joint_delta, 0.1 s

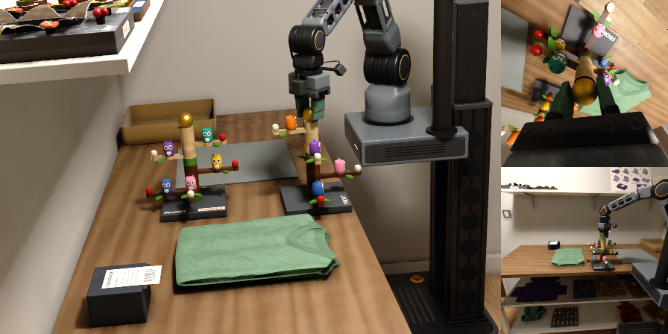R joints -53 20 95 0 65 12, 337 370 1070, 0 0 -100, -65 76 0, 39. Torso joints 524. Base. Camera 525 2159 1594, -1 -94 -34, -100 4 -8

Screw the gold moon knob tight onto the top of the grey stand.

R502501498503501775493 B500500500
